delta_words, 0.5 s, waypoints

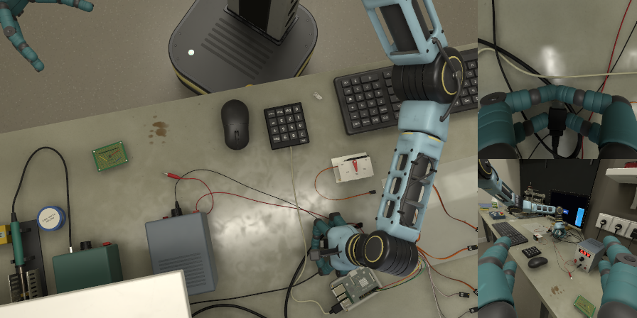R -296 708 297, 84 7 -54, -53 -15 -84, 112, tips 19 -66 131, 19 66 131, -19 66 131, -19 -66 131. L 164 978 -65, -38 92 1, -10 -5 99, 0, tips 19 4 108, 19 -5 110, -19 -16 108, -19 15 108. Camera 1003, 0 99 12, 100 0 0

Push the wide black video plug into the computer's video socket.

R right 0 L right 14 near 22 tipnear 2 ccw 35 tipleft 1t500488489i500519480m500518485r500482485
